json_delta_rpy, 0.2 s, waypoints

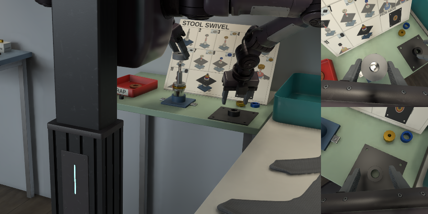R 444 -246 58, 46 25 -85, 48 -88 0, 64. L 495 -23 188, 42 -30 -85, -59 -81 0, 56. Base. Camera -1122 -642 560, 87 37 -32, 40 -92 3

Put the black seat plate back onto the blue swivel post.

{"right": {"position": {"x": 0.7, "y": -0.7, "z": 0.2}}, "left": {"position": {"x": 0.0, "y": -0.4, "z": -0.8}, "rotation": {"roll": 0.0, "pitch": -0.1, "yaw": -0.2}, "grip": 0.42}}
